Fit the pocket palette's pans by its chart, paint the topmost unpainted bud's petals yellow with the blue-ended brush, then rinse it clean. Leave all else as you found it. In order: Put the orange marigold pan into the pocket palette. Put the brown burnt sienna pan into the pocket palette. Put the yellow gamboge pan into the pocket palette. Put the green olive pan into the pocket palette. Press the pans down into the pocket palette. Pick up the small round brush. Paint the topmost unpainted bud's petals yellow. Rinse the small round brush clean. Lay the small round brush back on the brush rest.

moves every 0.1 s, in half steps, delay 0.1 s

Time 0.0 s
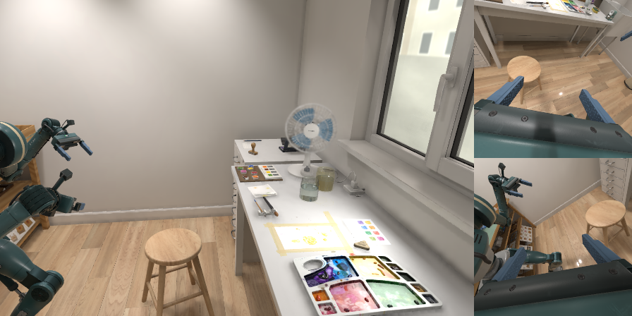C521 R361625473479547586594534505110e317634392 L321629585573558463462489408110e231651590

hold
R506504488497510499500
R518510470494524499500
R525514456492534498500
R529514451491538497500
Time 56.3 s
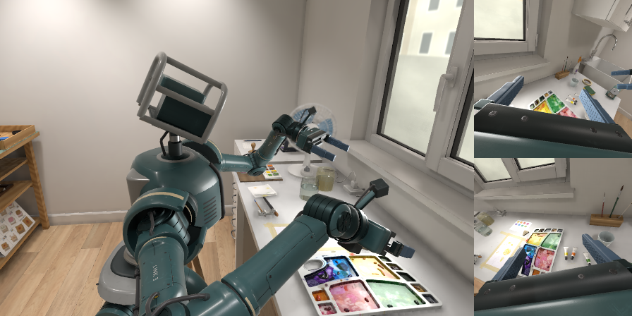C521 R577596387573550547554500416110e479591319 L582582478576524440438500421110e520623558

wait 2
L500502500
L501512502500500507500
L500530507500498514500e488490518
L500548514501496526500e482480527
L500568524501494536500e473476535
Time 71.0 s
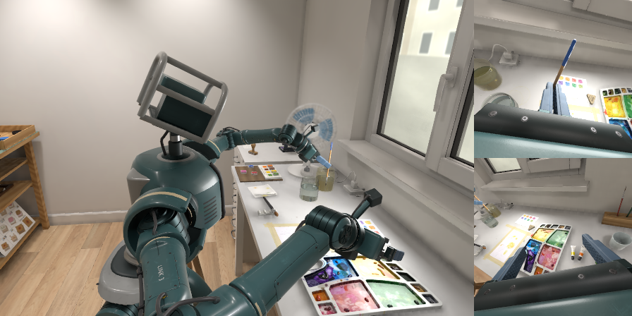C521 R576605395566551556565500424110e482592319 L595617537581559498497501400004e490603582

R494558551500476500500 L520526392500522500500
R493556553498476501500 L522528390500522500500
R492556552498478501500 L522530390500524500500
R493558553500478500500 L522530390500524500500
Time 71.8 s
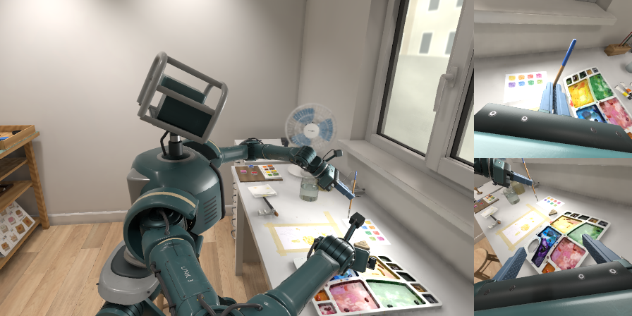C521 R573631419542552574587499451110e497599325 L605630489575559471464501407004e518611564

R491556550500476500500 L520528392500522500500e553516436
R492556549498476501500 L519530390500522500500e549516434
R494556551499478503500 L518530393499522498500e544518433
R493548543500482500500 L516536404499520498500e536516439
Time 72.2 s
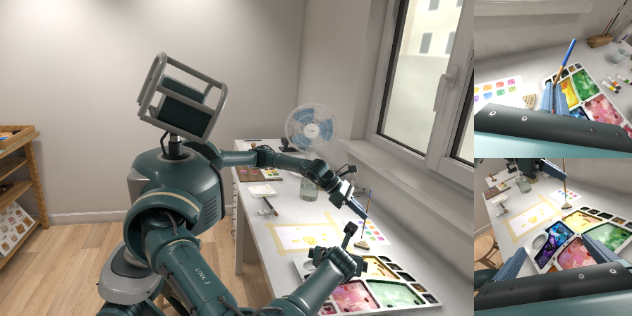C521 R571641428530553580594500465110e503603329 L609635469571559461451501413004e527614554

R492538535500484500500 L515540417500518500500e529516444
R496522519 L508548448
L502552479498504501500
R500500500500500500500 L501542497
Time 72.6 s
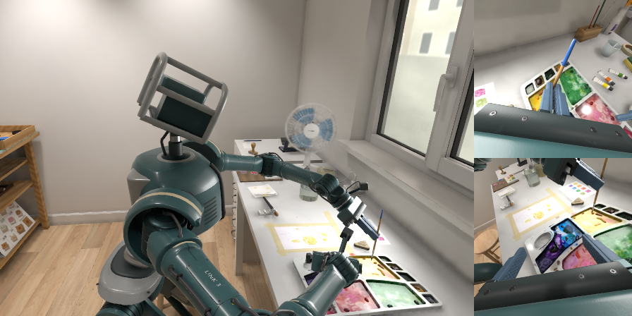C521 R570648434522553582596500474110e509608333 L611644454566559454442501418004e533618543

L501526502
L500518500
L500514500
hold
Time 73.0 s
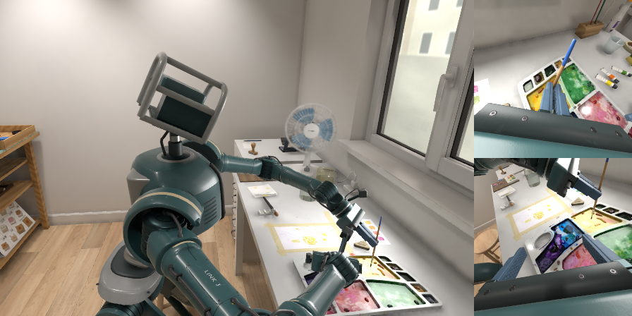C521 R570648434522553582596500474110e509609333 L611649454566558453442500418004e532621542

hold
L501512502501500502500
hold
L496510498
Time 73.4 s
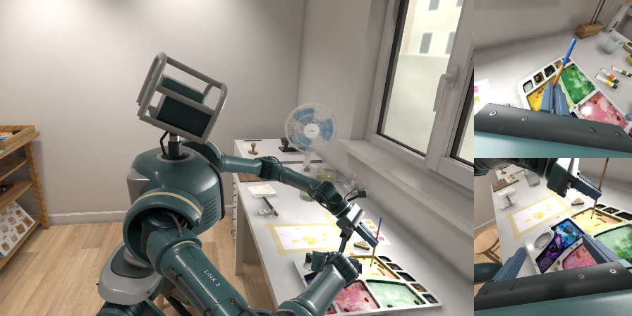C521 R570648434522553582596500474110e509609333 L611649454566558453442500419004e532622542

L492506491
hold
L501504502
L509504513
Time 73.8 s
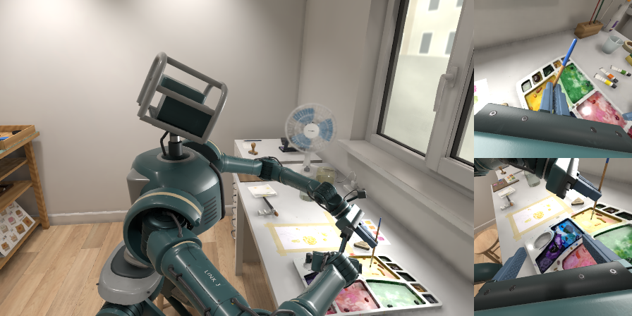C521 R570648434522553582596500474110e509609333 L610649453567558453442501418004e532622542

L514504520
hold
L500504500
L492504488
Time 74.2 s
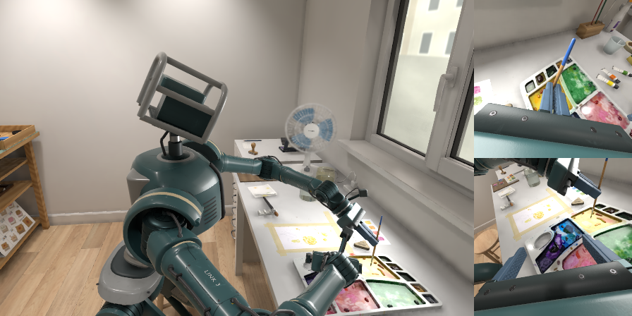C521 R570648434522553582596500474110e509609333 L612649455566559453442500419004e532621543

L488504482
hold
L499504503
L509504513
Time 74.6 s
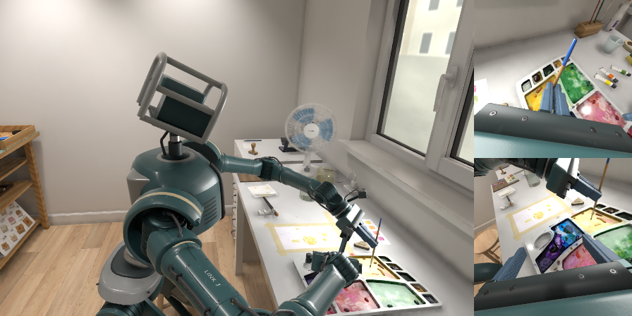C521 R570648434522553582596500474110e509609333 L610649453566558453442500419004e532622542

L514504520
L509504513
L500504500
L491504487
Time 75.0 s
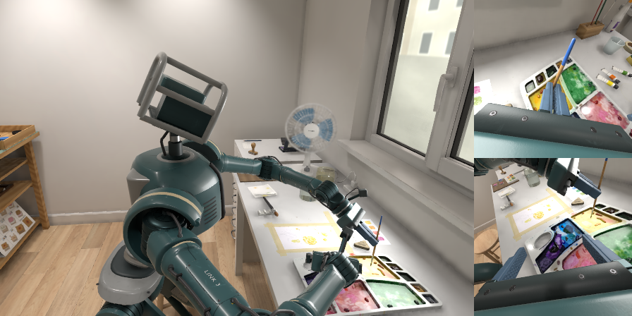C521 R570648434522553582596500474110e509609333 L612649455566558453442500419004e532622543

L488504482
hold
L501504502
L509504513
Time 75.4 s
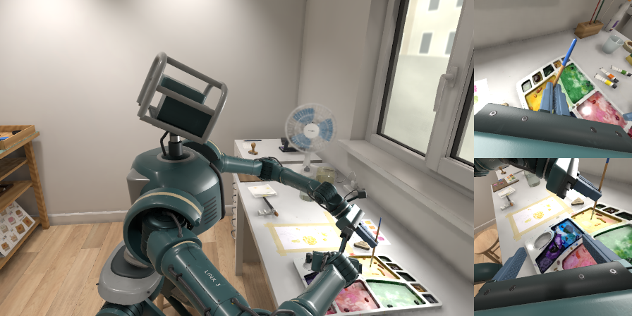C521 R570648434522553582596500474110e509609333 L610649453567558454442501418004e532622542

L514504520
L509504513
L499504498
L494504492
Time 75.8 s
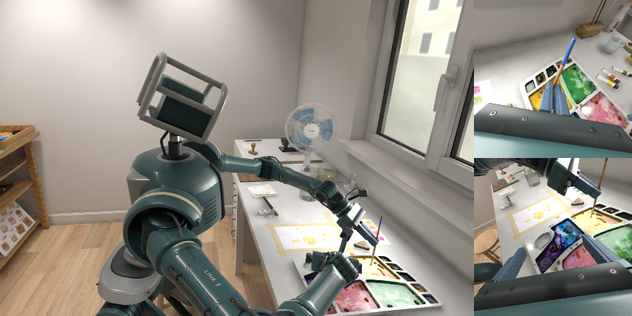C521 R570648434522553582596500474110e509609333 L612649455566558453442500419004e532622543

hold
hold
hold
L497474499e506480501
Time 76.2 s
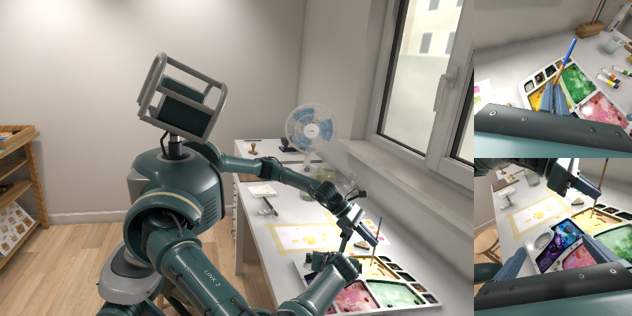C521 R570648434522553582596500474110e509609333 L611649455567558454442501418004e532622542

R502502506 L495448506e506466508
R512508538 L486444539
R522514575e560490551 L472468573500498500500
R527516596e570490566 L468486598
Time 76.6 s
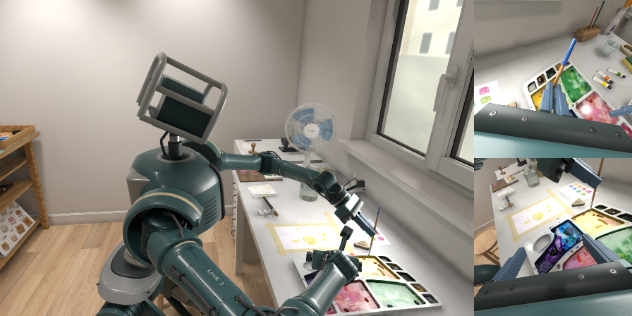C521 R572649439522553582596500474110e511609335 L609641459566559454442501418004e531617546

R527516596 L462494604
R526518594 L462500607500498500500
R527518596 L460502608
R527516596 L462502607500498500500
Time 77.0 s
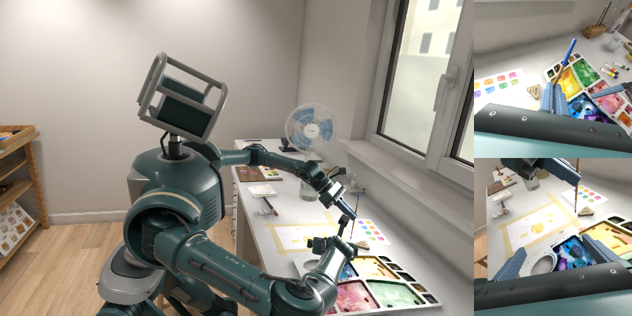C521 R577653459522553582597500474110e525608350 L601640481567559455444501417004e519615563

R527518596 L464504603
R527520588 L473520577
R523524579 L481536550
R521528566 L491538523
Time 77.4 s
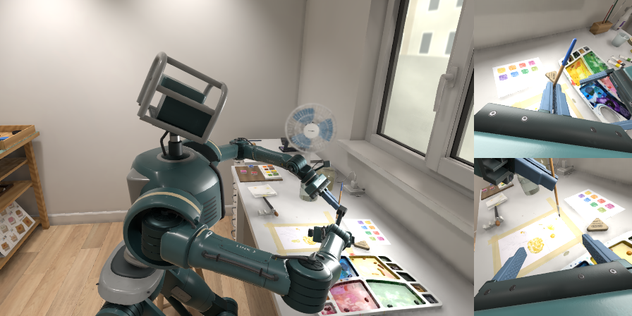C521 R583657480522553582597501474110e535610372 L594644500567559455444501417004e501613576

R515532553 L497528509500498500500e492496506
R511528536 L500516500e500500500
R507518524
R505508511499500498500
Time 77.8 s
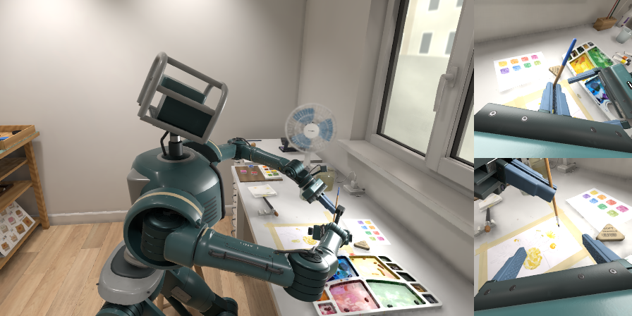C521 R585662488522553582597501474110e536614380 L594647501568559456445501416004e500613577

R502504503
hold
hold
hold
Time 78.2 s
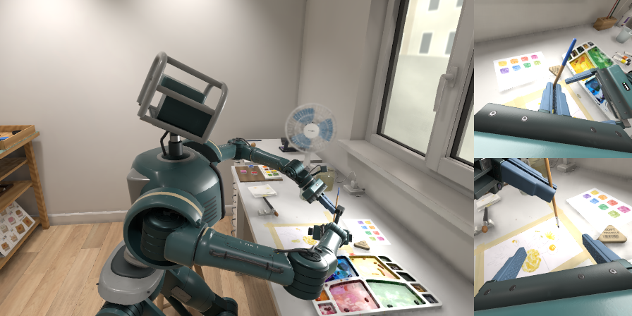C521 R585663489522553582597500474110e536615382 L594647501568559456445501416004e500613577

R494484480 L498464528500492500500
R488470457 L495428557500482500500
R485462443 L493410571500478500500
R482472439 L494414569500478500500
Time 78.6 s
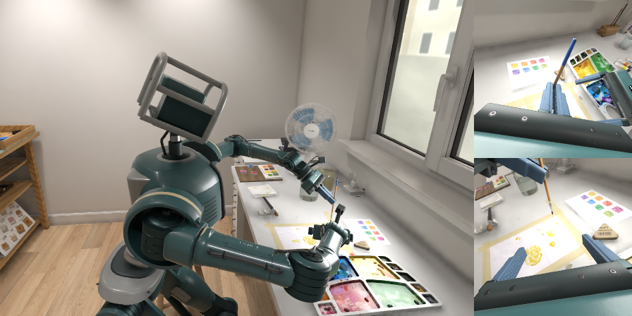C521 R584659484522553582597499474110e536612377 L593638509571559461452501412004e497610579

R481478433 L496420578500474500500
R479482427 L493430588500472500500
R479484427 L490444599500468500500
R479488427 L492456605500466500500
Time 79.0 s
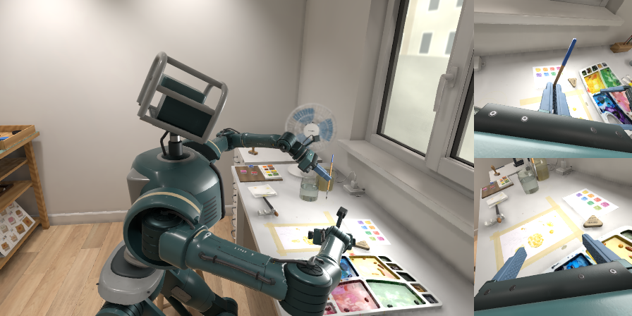C521 R580654469523553582596499474110e532608363 L591622526577559475469500405004e489604582

R479488427 L491468611500464500500
R479488427e460494438 L491478613501464502500
R479488427 L490484619501462502500
R479486427 L490488616500462500500
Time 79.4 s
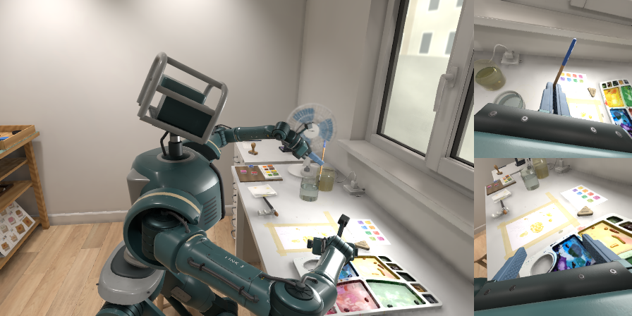C521 R576652454523553582596499474110e524607349 L589616549581559496494500400004e480601585

R478486425 L489492617502462499500
R479488427501500502500 L487500608500466500500
R482490439 L491532579500474500500
R487492453 L496566547500484500500
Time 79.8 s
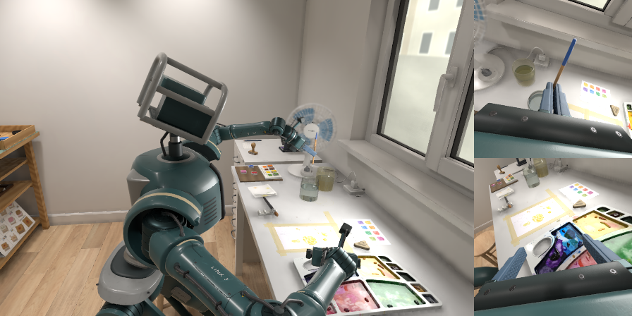C521 R571649437523553582596500473110e512608335 L586617573579559517521500402004e472600586

R492496474 L499588520
L499592506
L499592498
L498586501
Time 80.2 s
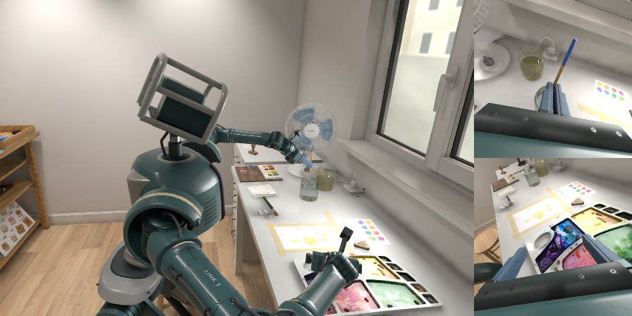C521 R570648434522553582596500474110e509608333 L586633576578559520524500403004e470600586

L500554507
L502520513
L501500512
hold
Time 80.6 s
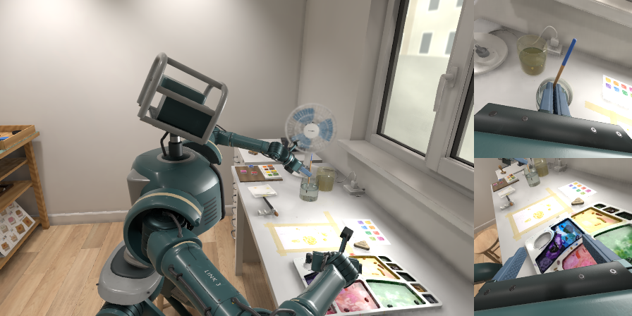C521 R570648434522553582596500474110e509608333 L586642578578559519524500403004e470600586

hold
hold
L487500492
L477500484
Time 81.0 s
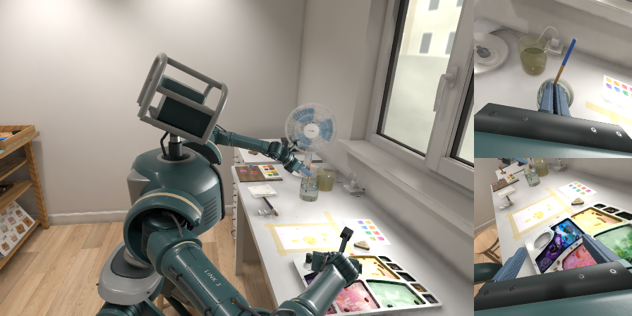C521 R570648434522553582596500474110e509608333 L586642578578559519524500403004e470600586

L490500475
L515502473
L530502491
L530500516
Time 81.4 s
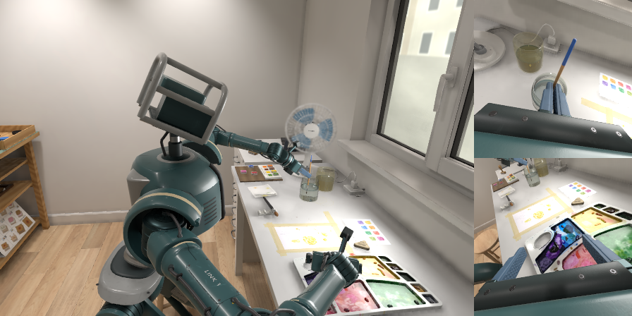C521 R570648434522553582596500474110e509608333 L586643573578559519524500403004e470600586

L509498530
L486498529
L470500509
L470500484
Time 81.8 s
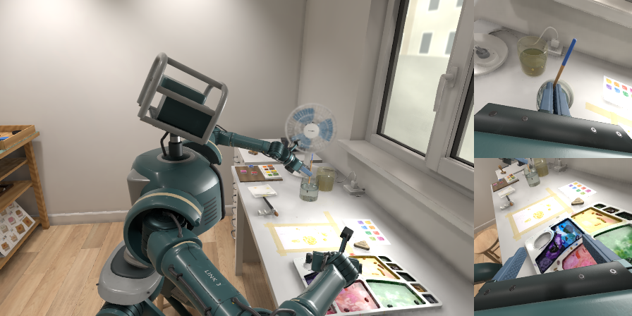C521 R570648434522553582596500474110e509608333 L586642579578559520524500403004e471601586

L491500470
L514502471
L530502491
L530500516
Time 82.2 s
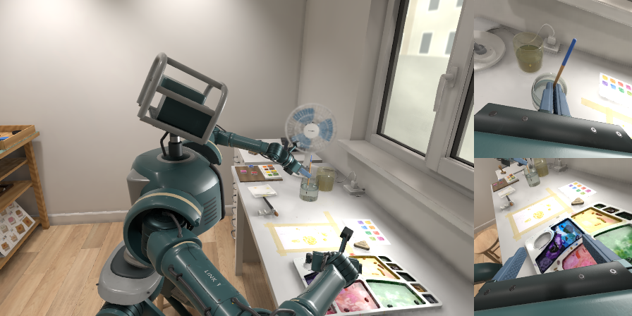C521 R570648434522553582596500474110e509608333 L586643573578559519524500403004e470600586

L510498529
L486500529
L470500509
L468500486
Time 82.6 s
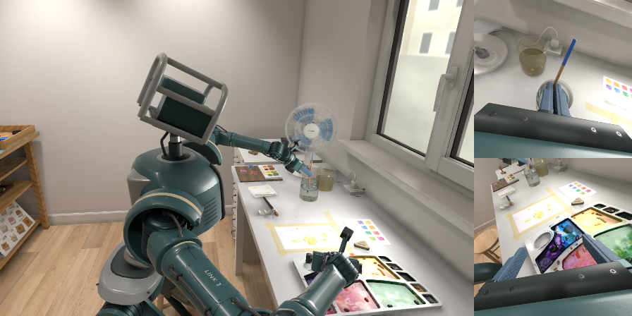C521 R570648434522553582596500474110e509608333 L586642578578559519524500403004e469600586

L490500471
L514500471
L530500491
L530500516
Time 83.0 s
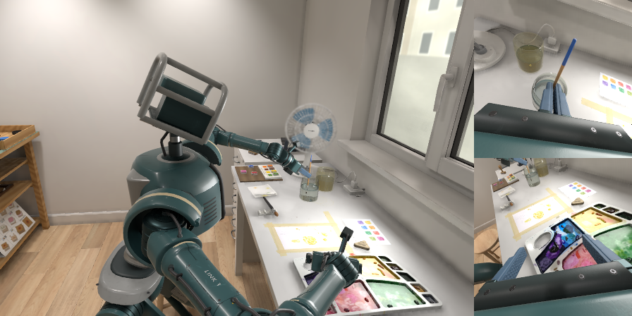C521 R570648434522553582596500474110e509608333 L586642573578559519524500403004e470600586

L510500529
L486500529
L470498509
L470500484
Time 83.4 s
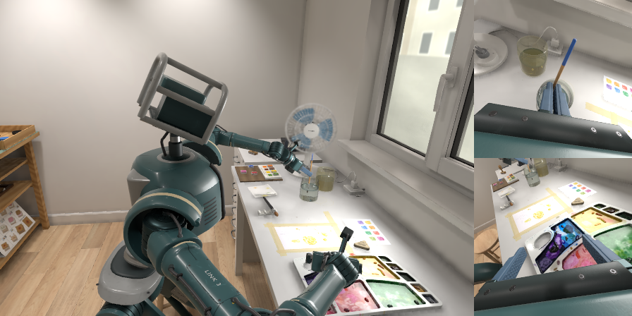C521 R570648434522553582596500474110e509608333 L586642579578559520524500403004e471601586

L491500470
L514502471
L530500491
L530500516
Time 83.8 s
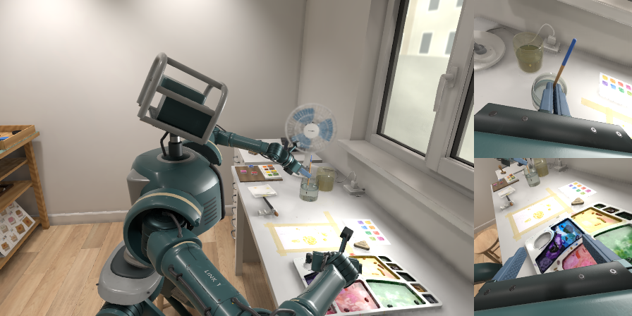C521 R570648434522553582596500474110e509608333 L586643573578559519524500403004e470600586

L510500529
L486500529
L470498509
L469500487
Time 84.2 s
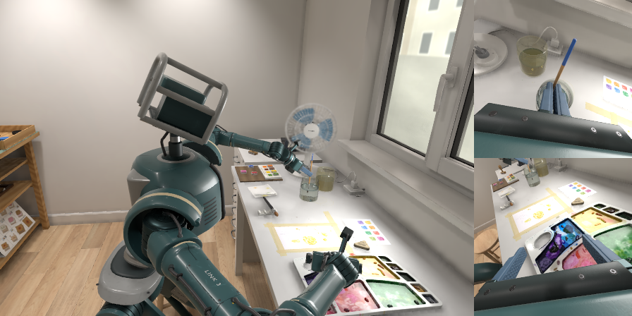C521 R570648434522553582596500474110e509608333 L586642578578559520524500403004e471601586

L490500471
L514502471
L530500491
L530500516
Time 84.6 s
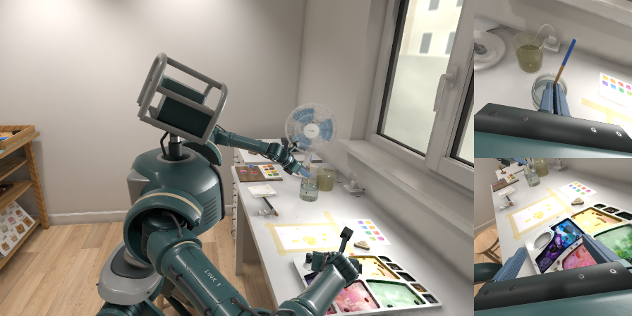C521 R570648434522553582596500474110e509608333 L586643573578559519524500403004e470600586

L509500528
L487500531
L483500521
hold
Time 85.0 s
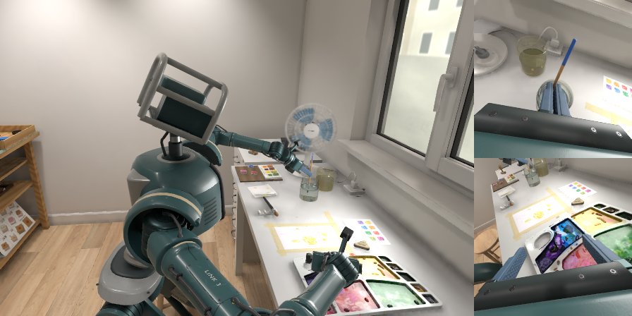C521 R570648434522553582596500474110e509608333 L586642579578559519524500403004e470600586

hold
hold
L486498487
L477500477
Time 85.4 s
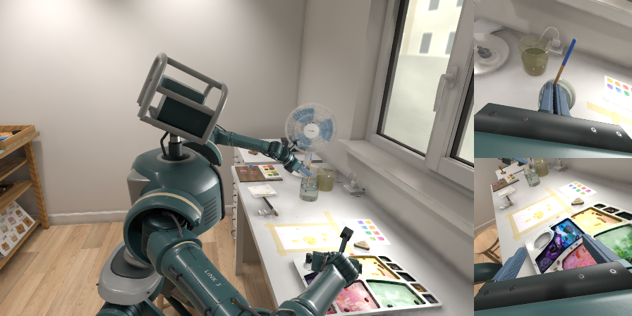C521 R570648434522553582596500474110e509608333 L586643579578559519524500403004e470600586

L490500471
L514500471
L532500490
L531500513
